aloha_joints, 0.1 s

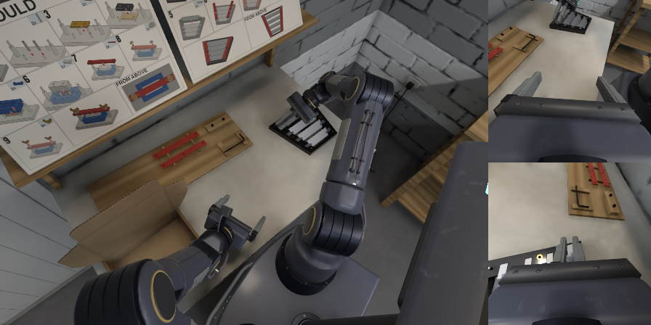R joints 68 49 6 66 29 84 -156, 374 -530 868, 38 73 -58, 93 -28 25, 11. L joints -37 43 0 132 126 34 5, 279 -157 949, 4 -84 -54, -100 -6 1, 110. Torso joints 527. Base. Camera 138 99 1755, 25 -41 -88, -82 -58 4
[-0.645, 0.756, 0.000, 2.297, 2.195, 0.597, 0.094, 1.00, 1.186, 0.852, 0.103, 1.149, 0.512, 1.472, -2.722, 0.10, 0.527, 0.000, 0.000, 0.000]

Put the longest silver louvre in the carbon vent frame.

[-0.645, 0.756, 0.000, 2.297, 2.196, 0.597, 0.094, 1.00, 1.186, 0.858, 0.102, 1.139, 0.510, 1.475, -2.720, 0.00, 0.527, 0.000, 0.000, 0.000]
